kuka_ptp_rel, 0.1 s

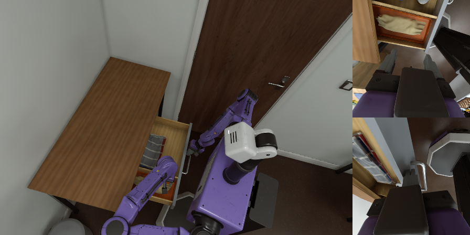R joints 91 93 20 134 -7 35 -22, 240 -286 75, 34 22 -91, -92 -13 -38, 1. L joints 93 26 76 129 -69 -94 54, 297 23 262, 0 0 -100, -98 -21 -1, 74. Torso joints 843. Base. Camera 228 375 1365, 13 -56 -82, -90 -41 14

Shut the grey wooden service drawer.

R: PTP_REL {A1 -0.14, A2 -2.89, A3 0.51, A4 -0.57, A5 -1.97, A6 0.54, A7 3.85}
R: GRIP(5.8)
L: PTP_REL {A1 -0.01, A2 -0.03, A3 0.00, A4 -0.06, A5 0.02, A6 0.00, A7 -0.03}
